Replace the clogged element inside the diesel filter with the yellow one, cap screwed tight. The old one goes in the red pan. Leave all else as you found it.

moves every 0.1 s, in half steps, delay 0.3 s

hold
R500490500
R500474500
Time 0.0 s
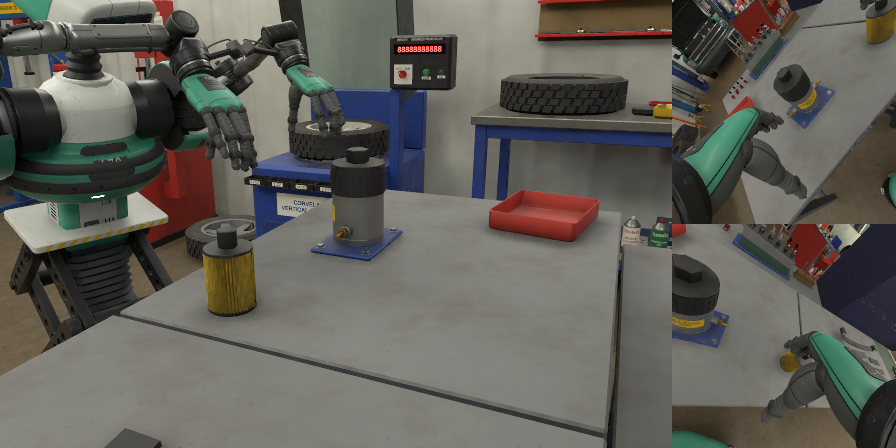C518 R453548486500600500570500428096t515488623i521606624m504606625r487607622l472604602e376502443 L483547558500600501431499572096t515512623i521394624m504394625r487393622l472396602e427524646

R498462501
R498462501
R498472501
R500486500
hold
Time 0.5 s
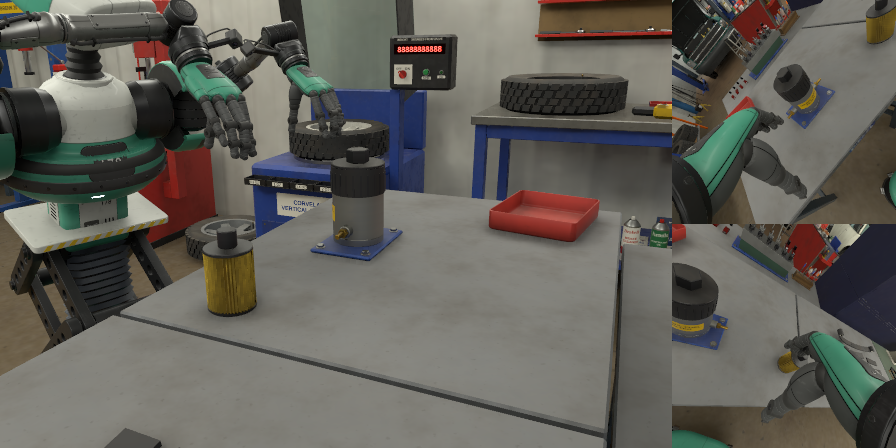C518 R453541486500600500570500428096t515488623i521606624m504606625r487607622l472604602e375500444 L483547558500600501431499572096t515512623i521394624m504394625r487393622l472396602e427524646

hold
hold
B500502500
B499509500
B498518500
B497527500
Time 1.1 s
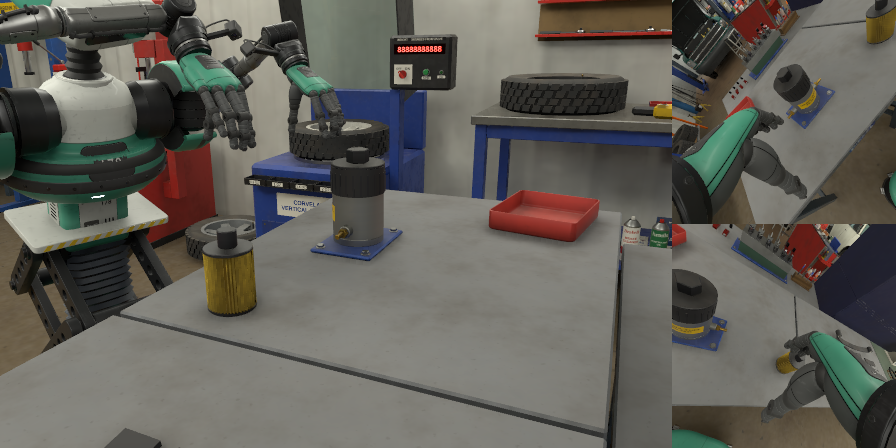C518 R453539486500600500570500428096t515488623i521606624m504606625r487607622l472604602e375499444 L483547558500600501431499572096t515512623i521394624m504394625r487393622l472396602e427524646

B496535500
B495541500
B494545500
B494548500
B494550500
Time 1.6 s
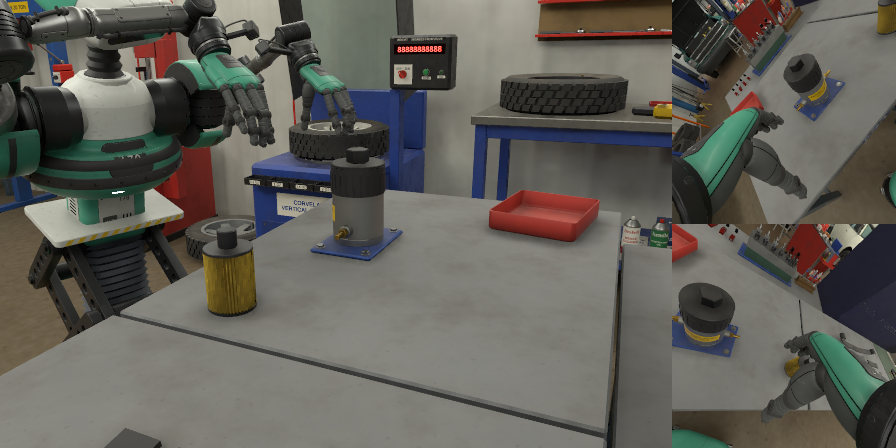C518 R463540498500600500570500428096t515488623i521606624m504606625r487607622l472604602e385499456 L493547570500600501431499572096t515512623i521394624m504394625r487393622l472396602e437524658

B494550501
B494548501
B494544500
B495538500
B496531500
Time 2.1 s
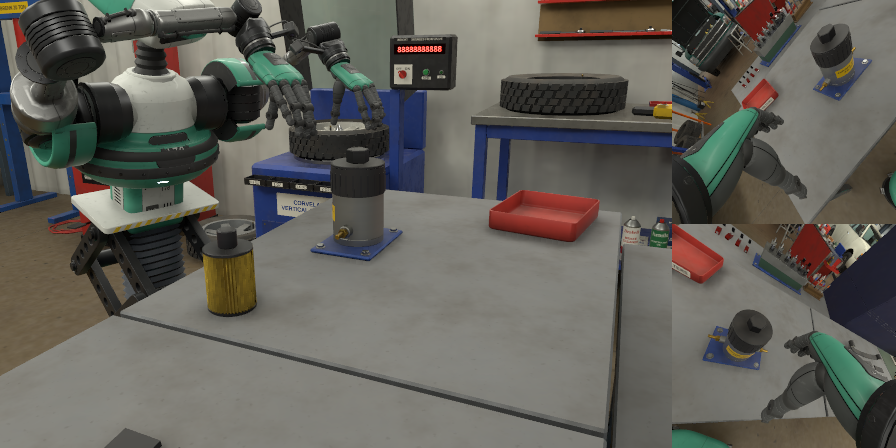C518 R480540519500600499570500428096t515488623i521606624m504606625r487607622l472604602e402499477 L510547591500600501430499572096t515512623i521394624m504394625r487393622l472396602e453524678

B497524500
B498515500
hold
hold
hold
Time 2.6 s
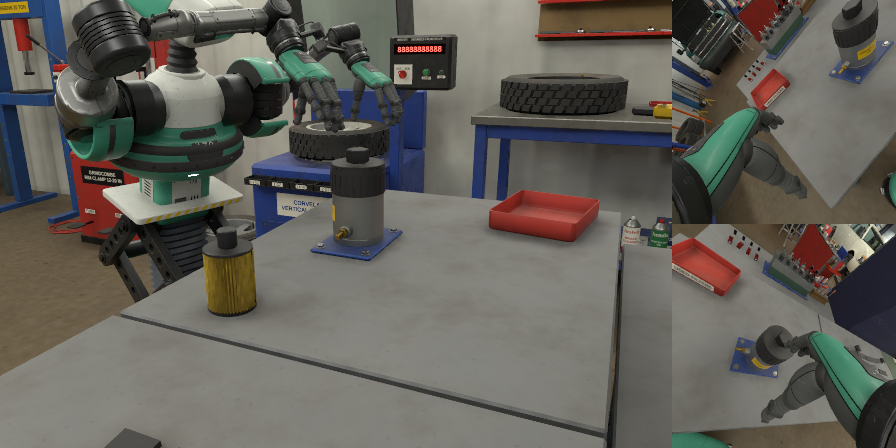C518 R490540531499600499570500428096t515488623i521606624m504606625r487607622l472604602e411499489 L520547604499600500430499572096t515512623i521394624m504394625r487393622l472396602e463524690

Lt500501500i500498500 B500501500
Lt500507497i500492496m500495498r500498499
Lt498514492i500486492m500487492r500491495l500495497
Lt500520488i500480487m500484489r500488492l499491494
Lt500517487i500481485m500485488r500480486l498484486
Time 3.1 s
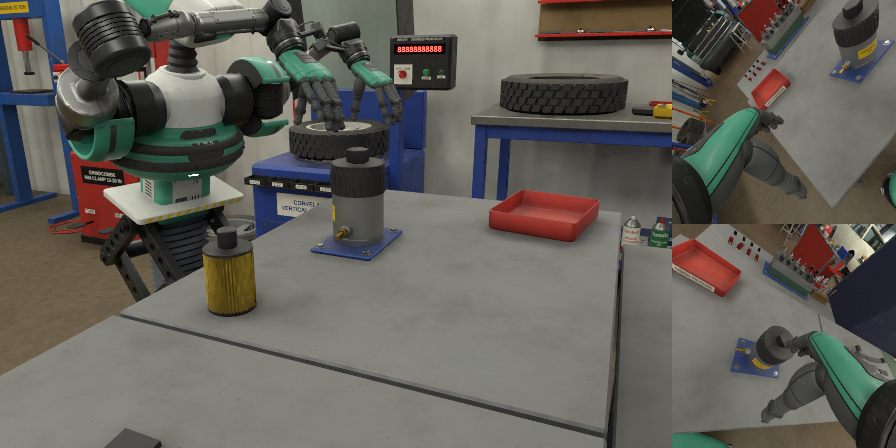C518 R489540531500600500570500428096t515488623i521606624m504606625r487607622l472604602e411499489 L519547603500600501430499572096t515513623i521393624m504393625r487393621l472396602e463524690

Lt500511490i500488490r500485489l498484484
Lt500505494i500494493m500492493
Lr500496496
Ll499497496
R494500487t500505501i500495501m500494500r500495500l500496502 L498498488500502500500t500494506i500509507m500506506r500507506l501505506
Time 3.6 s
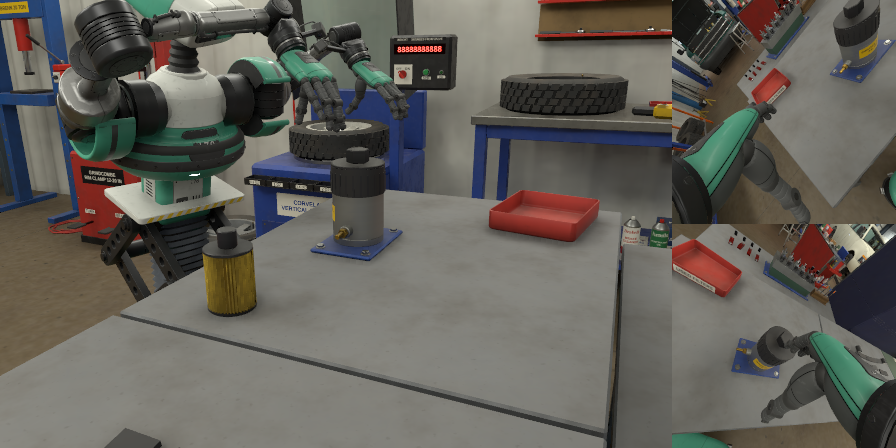C518 R489540531500600500570500428096t515488623i521606624m504606625r487607622l472604602e411499489 L519547603500600501430499572096t515536607i521371608m504372609r487371606l471379588e463524690

R486498465t500511501i500489501m500489500r500489500l500492504 L496496463500506500500t500488510i500512510m500511510r500512510
R476498438500502500500t500511501i500488501m500488500r500488500l500492504 L490494434500510500500i500511509m500511509l501506505
R469498416t500512500i500488500m500488500r500488500 L486492410500514500500t501496504i500500499m500500499r500505503l500501500
R464500402t500512500i500489500m500488500r500488500l501494503 L485490395500516500500t501496502i500501500m500500499r500502501l500501500
R460500397500502500500t500512500i500489500m500488500r500488500l501490503 L483490391498516501500t500503498i500502502m500502502
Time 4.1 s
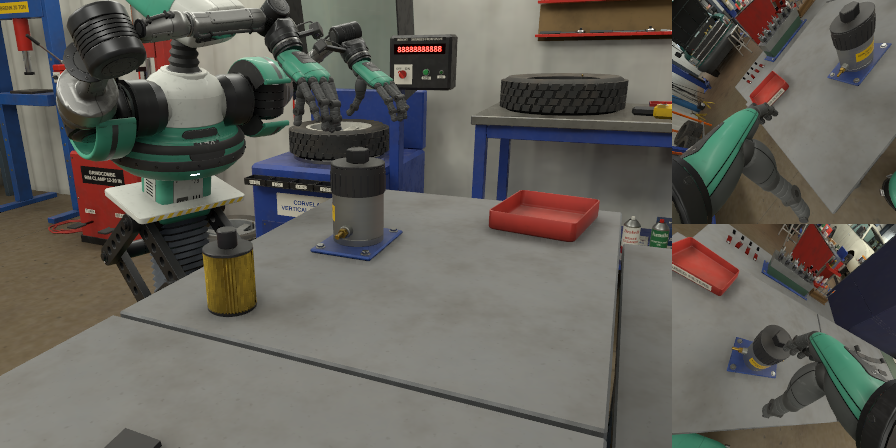C518 R487539524500600499569500428083t515498624i521595626m504596625r488597622l472597606e406500485 L518546596500600501433499574096t514527615i521381616m504380617r487380614l472385594e471522689

R460498397t500506500i500498500m500498500r500494500l500491502 L483492391498516501500t500500499i500502503l499498498
R460496397500502500500t500501500i500499500m500499500r500499500l500496501 L483490391498516501500t500499500i500502502
R460498397t500501500i500499500m500499500r500499500l500497500 L485490391499516503500i500503501m500501500e631580348
R460500397500502500500t500509500i500494500m500495500 L485490389498518501500t500490504i500507503m500504501e597568341
R460498397t500501500i500499500m500498500r500498500l500498500 L482490388499518498500t500499501i501500500m500501500e566542350
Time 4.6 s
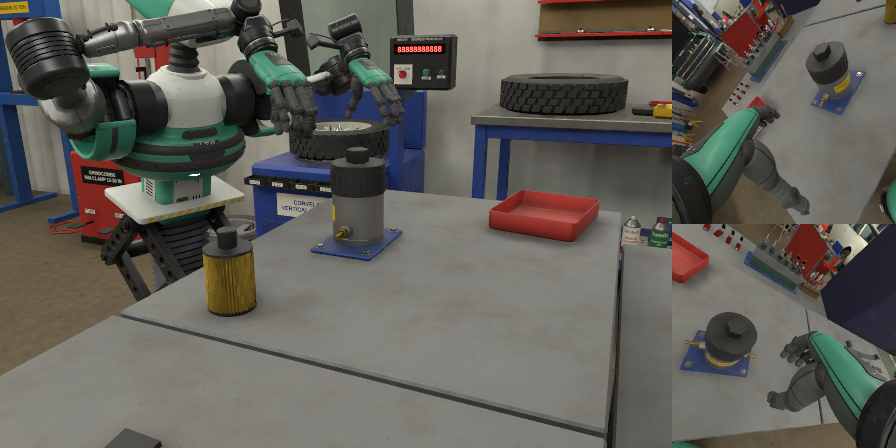C518 R476539498500600500568500427059t515510624i521584626m504585625r488583622l472586609e386507474 L515544568500600501445499583096t515525615i521382617m504382619r487382615l472388597e508529666

R458498398500502500500t500505500i500497500m500498500l500499500 L481494390500518500500t500501500i500498499e542528360
R459500400t500497500i500501500 L482494392500518500500m500498500e524514375
R459506400498504501500 L482500392498518501500
R461512399 L483502391497516499500
R462526403 L484508393497516499500
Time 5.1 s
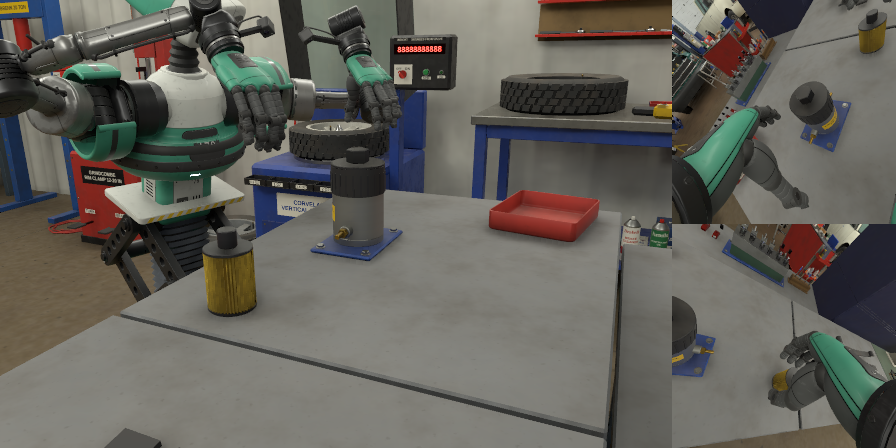C518 R466540470499600500567501426051t515515624i521580626m504581625r488582622l473584609e369514471 L511541539499600502458498591096t515522617i521384618m504383619r487382615l472388597e525540627

R463534405499502498500 L486508405497514499500
R464540409 L490506427497512499500
R468536420e473514503 L493502456497508499500
R475530441500502500500 L498500482498504501500
R485516463
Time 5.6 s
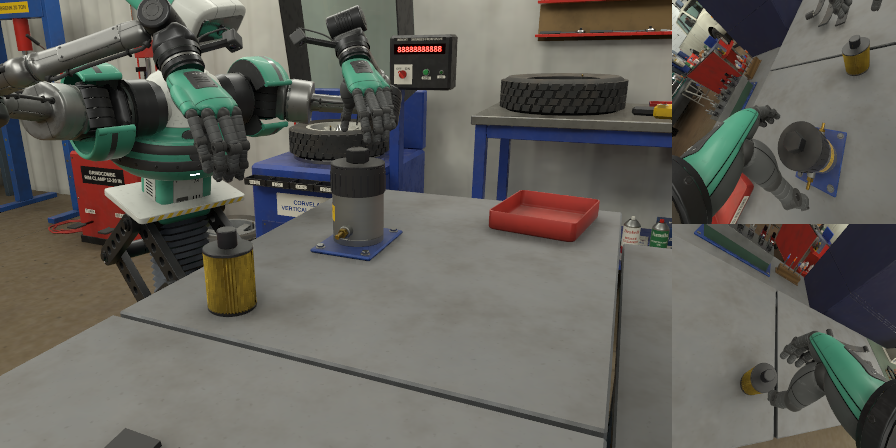C518 R456547444500600500566500425054t515512624i521581626m504581625r488582622l473584609e358521471 L507543513500600501471499596096t515523617i521383617m504382619r487382615l472388597e524540603

L501500502
R499500498
hold
hold
hold
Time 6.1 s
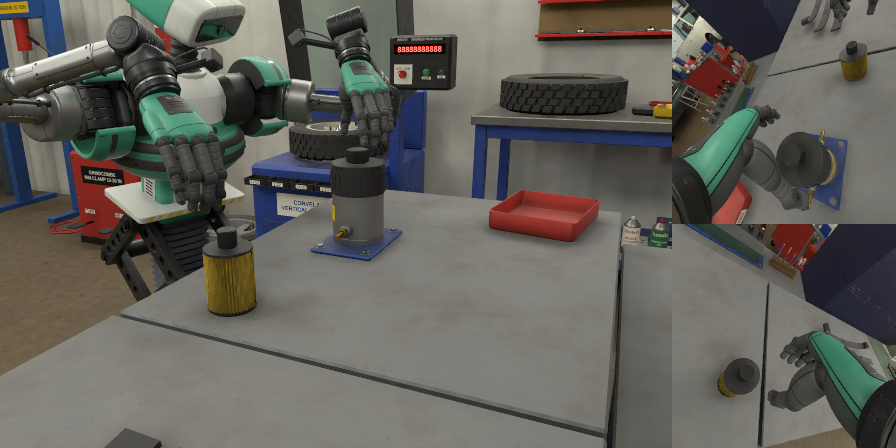C518 R452551435500600500565500424054t515512624i521581626m504581625r488582622l473584609e355523471 L506543510499600501472499596096t515523617i521383617m504382619r487382615l472388597e524540602

L501512504500512500500t500495503i500504503m500506503r500505503l500511507
L503526508500526500500
L503540508500534500500i500505503m500505503r500505503
L502546506498536501500i500506503m500504503r500504503l499503502
L501544504498538501500i500506504m500504503r500504503l499505502
L501536502498538501500t500496502m500505503r500505503l500505502
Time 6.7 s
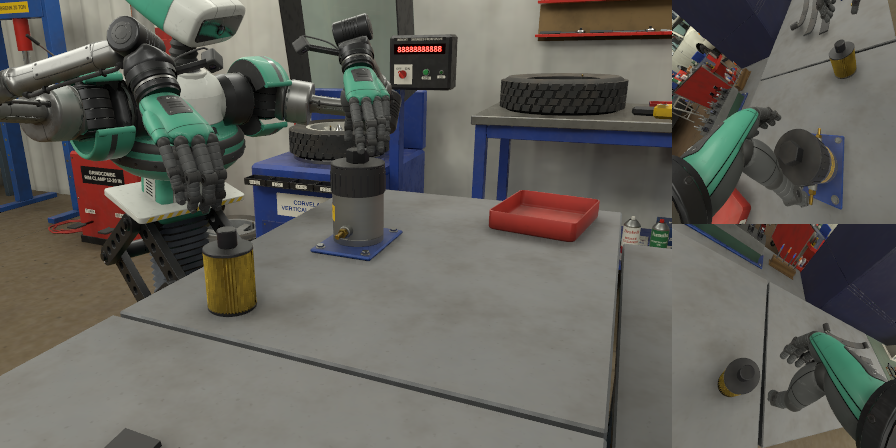C518 R452551436500600500565500424054t515512624i521581626m504581625r488582622l473584609e355523471 L507549512500600501491499600096t515518620i521388621m504388622r487387618l473402605e524544605

L500524500500530500500t500495503i500505503m500506502r500506502l500503501
L500514500500520500500i500505502m500506501r500506501l500503501
L500506500500510500500t500495502i500501500m500505500r500505500l500508502
Lt500494502m500504500r500505500l500510502
L499502503502498499500t500499500m500504500r500505500l500508501
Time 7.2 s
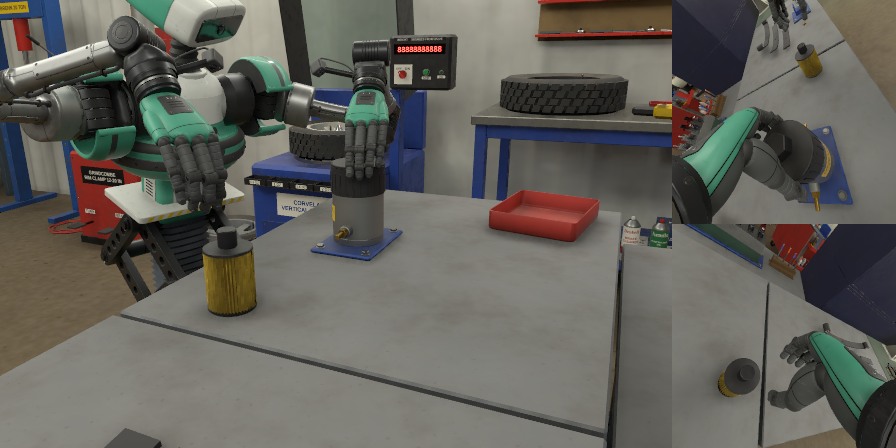C518 R452551435500600500565500424054t515512624i521581626m504581625r488582622l473584609e355523471 L507556511499600500518500598096t515514623i520393624m504396626r488396622l472407608e523549607

L499504503502492499500m500505500r500505500l500505500
L499504503502486499500t500493502i501506502m500502500r500502500l500485496
L501502502502480499500t500492502m500501500
L501502504502470499500t501492502i500504501e505490507
L501504502503458501500t503493502i498503501
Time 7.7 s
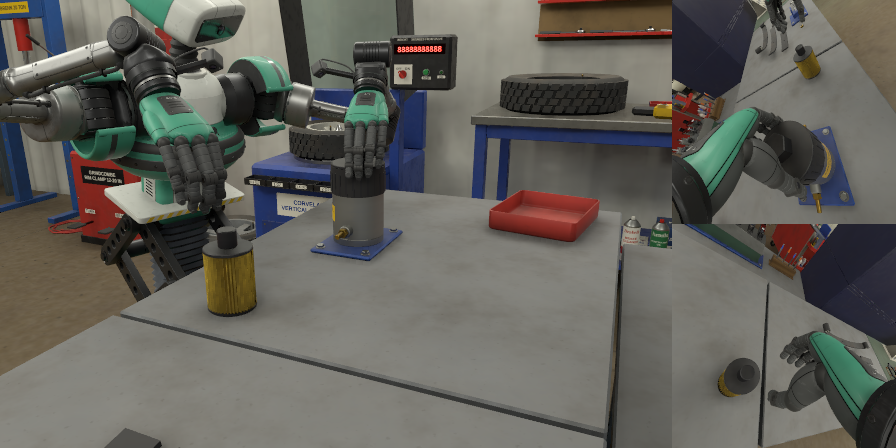C518 R452551435500600500565500424054t515512624i521581626m504581625r488582622l473584609e355523471 L507556511500600500512500599096t514512623i521394624m504399625r488402621l472408608e523549608

L504506501503442501500t504494502i496503501m500502500
L504506499504428501500t505495502
L504506499504412501500
L501504497504400501500
R499500498 L501506497504394501500e488468434
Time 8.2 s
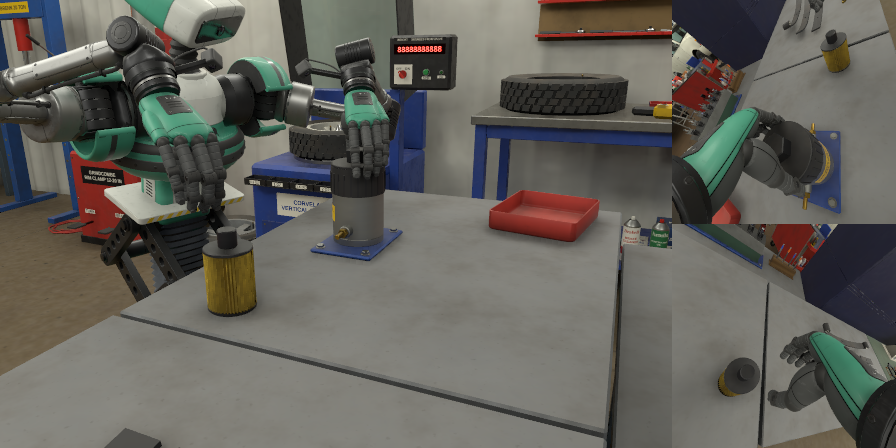C518 R452551436500600500565500424054t515512624i521581626m504581625r488582622l473584609e355523471 L507556511499600500473500596096t513511623i522394624m504398625r488402621l472401605e524547607

L501506496504392501500e488434436
L501506496504394499500t500492502i500505502e485410438
L501506496504394499500t501490503i500506502e476388443
L501506497504394501500e460366446
L502506499504396501500t503489503i500508503m501504501e446370449
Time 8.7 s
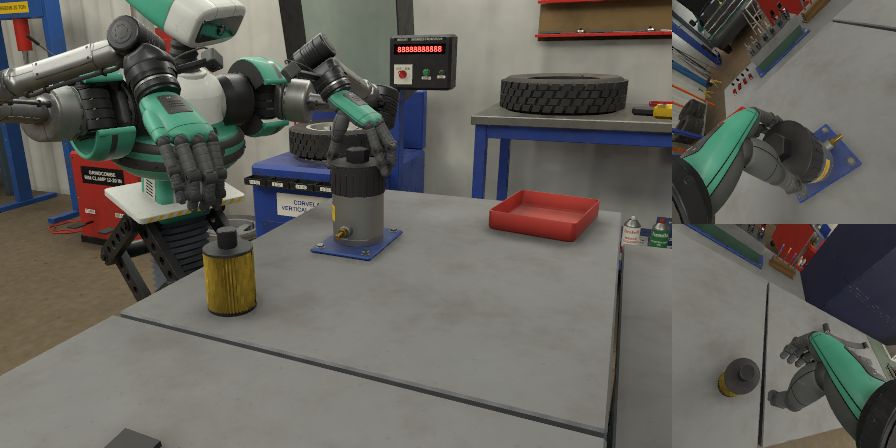C518 R452551436500600500565500424054t515512624i521581626m504581625r488582622l473584609e355523471 L507556511499600500407499536096t516512623i520393624m504398625r488402621l472401605e521534592

Re502500499 L504504499502412499500e446408455
L504504499502434499500t502487503i500511503m500505501e457444466
L502506499502464499500
L499506498500486500500t502484504i500511504
Lt503482504
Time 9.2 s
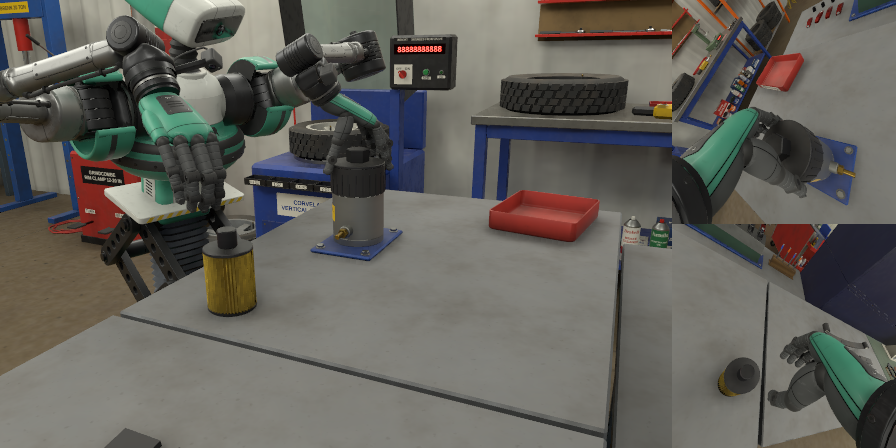C518 R452551436500600500565500424054t515512624i521581626m504581625r488582622l473584609e355523471 L508556511499600500410500457096t515511623i520392623m504398625r488401621l472401605e510507581

Lt503480504i500511503m500504500
Lt502486503i500508502m500504500
Lt500497501i500503501m500502500e496492499
L502506499500502500500t499503499i500499500m500501500
Lt500503499m500500501r500498500l500499499e494486502
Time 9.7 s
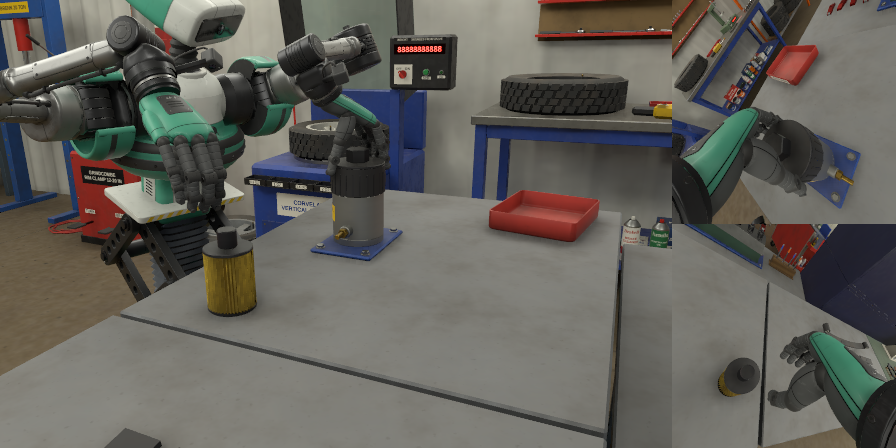C518 R452551436500600500565500424054t515512624i521581626m504581625r488582622l473584609e355523471 L508556511499600500412500452096t515509624i520394624m504397625r488401621l472401605e509507580

Lt500503499i500499499m500499500r500497500l500498499
L499500498500502500500t500502499i500499499m500498500r500497500l500497498e491484499
L500496500t500505497i500494496m500493498r500493500l499493496e493482505
L498488501500504500500t500511493i501487491m500487493r500484494l500486490e494482506
L498480501499508498500t498511493i502486487m500486492r500487494e493478509
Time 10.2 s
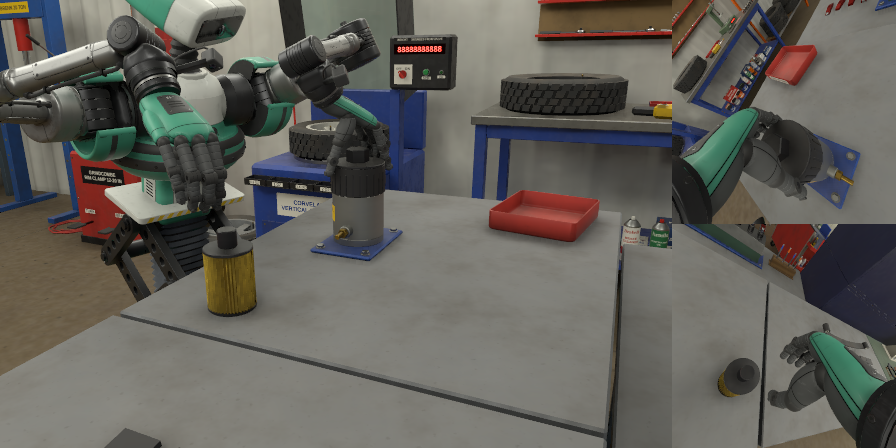C518 R452551436500600500565500424054t515512624i521581626m504581625r488582622l473584609e355523471 L509556511499600501412500453096t515514622i519390622m504396625r488398621l473401605e508503580

L501476504499516498500t500507495i502492492r500489494e492468520
L507476508500524500500i501500500r500494496e496464531
L521486512500532500500t501500500l499496497e509478539
L533496510497536499500l499496497
L535506503497538499500i500502501l499496496
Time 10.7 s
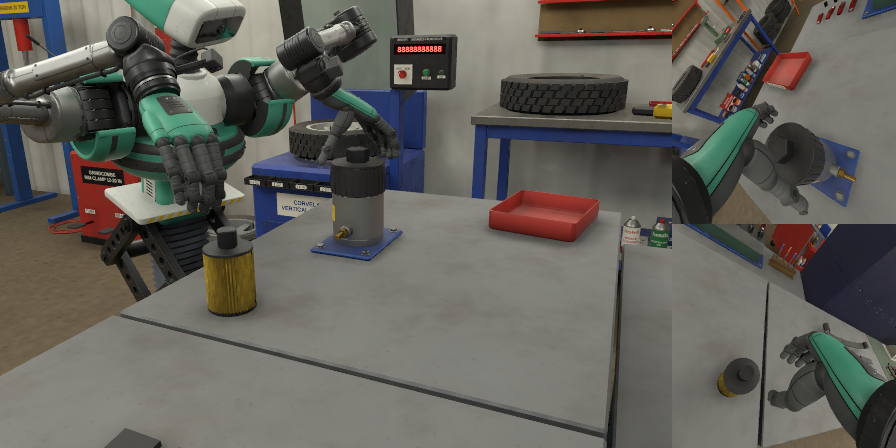C518 R452551435500600500565500424054t515512624i521581626m504581625r488582622l473584609e355523471 L509552512500600501407500464096t514526615i521378613m504381617r487382615l473390598e506496584

L528514496500536500500l499496497
L514520493500534500500
L504518492498532501500
L499514496500520500500
hold
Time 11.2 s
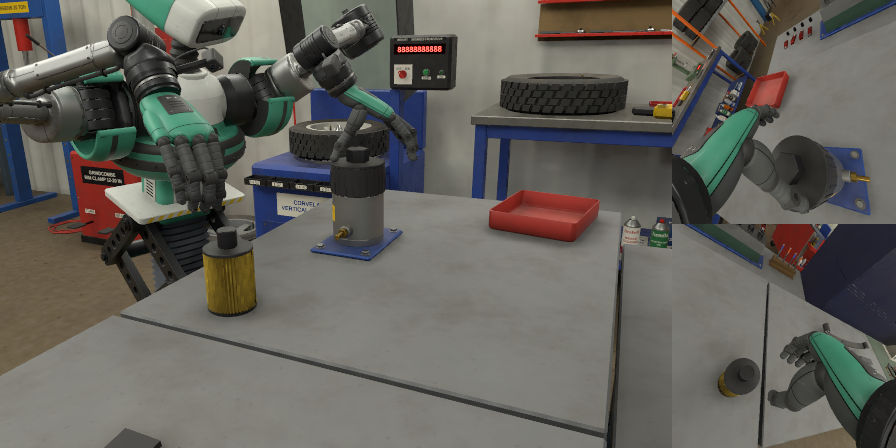C518 R452551435500600500565500424054t515512624i521581626m504581625r488582622l473584609e355523471 L516554512499600501400500496096t515526615i521381616m504381617r487380613l472385595e511497593

hold
Lt498499501
L499510498501500496500
L500510487501504496500
L502508474501508496500
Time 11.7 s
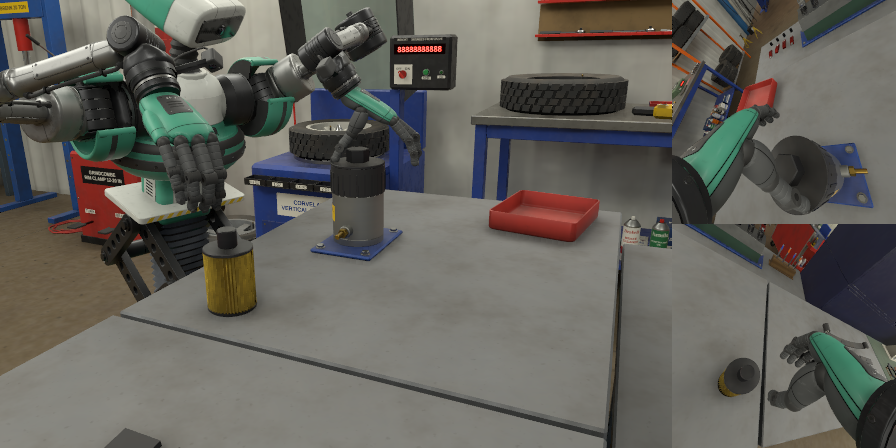C518 R452551436500600500565500424054t515512624i521581626m504581625r488582622l473584609e355523471 L516554511498600501400498505096t516526615i521381616m504381617r487380613l472385594e513498595

L508508457501512496500t500498500e489504470
L518510443498516494500e488506464
L540510439498520494500t503498501e493514468
L560510447499522496500e502522480
L574510474499524496500t503498501e512518504
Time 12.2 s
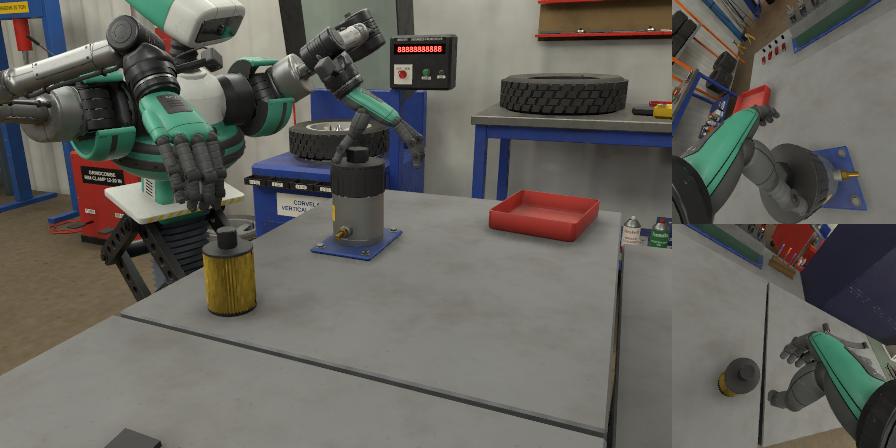C518 R452551436500600500565500424054t515512624i521581626m504581625r488582622l473584609e355523471 L519554501498600501401498517096t512525615i521381616m504381617r487380613l472385594e511499590

L573510504498526494500t503498501
L558508533498526494500
L534508554498526494500
L501508563498526494500t497497501
L470508561499526496500e517496579
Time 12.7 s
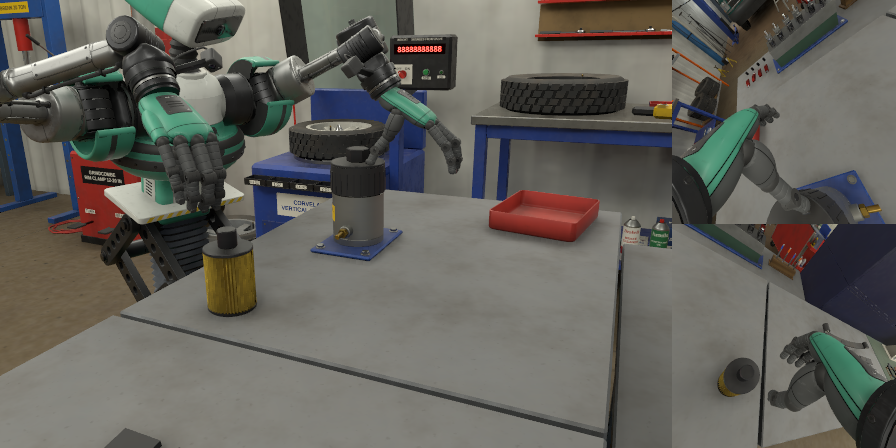C518 R452551435500600500565500424054t515512624i521581626m504581625r488582622l473584609e355523471 L533554499498600501407497538096t519526615i521381616m504381617r487380613l472385594e515503594

L439508544499526496500t495497501
L419508524499526496500
L411508493499528498500t496498501
L414508464499528498500
L429508436499528498500t497499501e486494441
